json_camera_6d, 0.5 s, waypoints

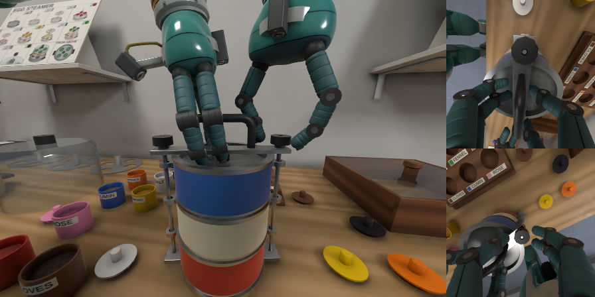R 74 -20 197, 1 97 24, 82 13 -55, 36, tips 0 -27 145, 12 26 147, -12 26 146. L -14 1 200, 20 96 21, -3 -21 98, 27, tips 0 20 143, 12 -27 144, -12 -21 145. Base. Head 9 14. Camera 229, 0 -97 -24
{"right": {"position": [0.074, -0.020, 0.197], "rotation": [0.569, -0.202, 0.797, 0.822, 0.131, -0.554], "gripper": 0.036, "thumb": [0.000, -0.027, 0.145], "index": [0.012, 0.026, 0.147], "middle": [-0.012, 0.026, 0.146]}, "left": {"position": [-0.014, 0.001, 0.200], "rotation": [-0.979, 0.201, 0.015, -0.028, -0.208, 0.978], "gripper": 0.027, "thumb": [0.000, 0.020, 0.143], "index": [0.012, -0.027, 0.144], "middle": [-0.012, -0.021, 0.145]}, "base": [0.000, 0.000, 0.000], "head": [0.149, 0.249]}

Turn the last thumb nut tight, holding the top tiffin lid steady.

{"right": {"position": [0.075, -0.021, 0.199], "rotation": [0.569, -0.202, 0.797, 0.823, 0.130, -0.553], "gripper": 0.028, "thumb": [0.000, -0.022, 0.145], "index": [0.012, 0.020, 0.147], "middle": [-0.012, 0.022, 0.146]}, "left": {"position": [-0.015, 0.011, 0.204], "rotation": [-0.980, 0.200, 0.015, -0.028, -0.211, 0.977], "gripper": 0.032, "thumb": [0.000, 0.025, 0.145], "index": [0.012, -0.026, 0.146], "middle": [-0.012, -0.024, 0.146]}, "base": [0.000, 0.000, 0.000], "head": [0.164, 0.249]}
